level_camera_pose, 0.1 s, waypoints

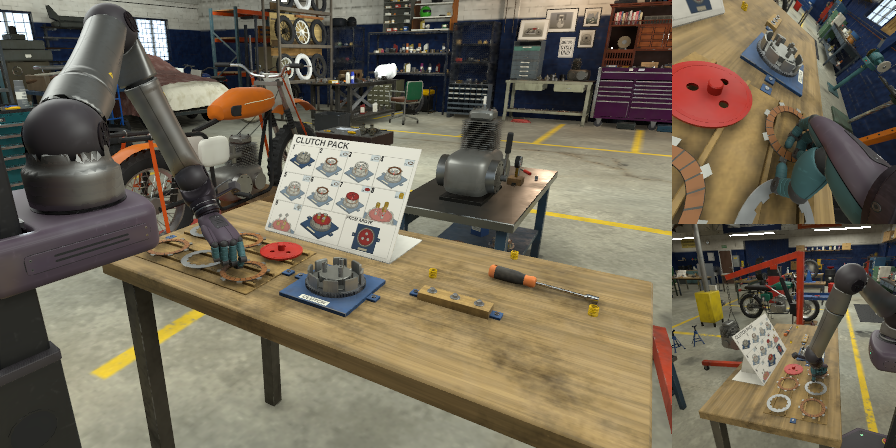R -255 485 1023, 0 100 0, 72 0 -69, 13, tips 17 27 106, 18 67 107, 6 43 74, -10 40 66, -22 39 59. Base. Camera 489, 0 34 94, 100 0 0
R436621506500600500572500431013t500500500i500500500m500500500r500500500l500500500 B500500500

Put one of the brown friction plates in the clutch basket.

R436621506500600501572500431008t500505500i500496500
